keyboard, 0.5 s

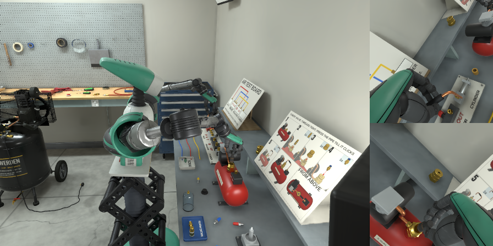R 239 582 1046, -1 100 0, 97 1 23, 7, tips 15 34 124, 24 56 125, 6 57 125, -10 42 57, -22 41 51. L 170 515 1483, 1 100 0, -89 1 45, 8, tips 16 -35 124, 24 -58 125, 6 -58 125, -10 -43 56, -22 -42 51. Base. Camera 818, 0 37 93, 100 0 0

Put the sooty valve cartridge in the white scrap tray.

R> a2 r7 w2 x7 L> x8
